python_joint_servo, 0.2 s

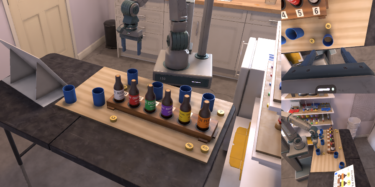R joints -19 -11 -55 124 -10 62 -14, 300 -221 214, 1 0 -100, -30 -96 0, 80. Torso joints 547. Base. Camera 1541 107 851, -79 -18 -58, -21 98 -1
arm.servo_j([-0.334, -0.194, -0.967, 2.164, -0.174, 1.091, -0.242])
arm.gripper.move(0.080)
torso.move(0.547)
base.move(0.000, 0.000, 0.000)

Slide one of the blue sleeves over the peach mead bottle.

arm.servo_j([-0.347, -0.094, -1.044, 2.248, -0.095, 0.938, -0.339])
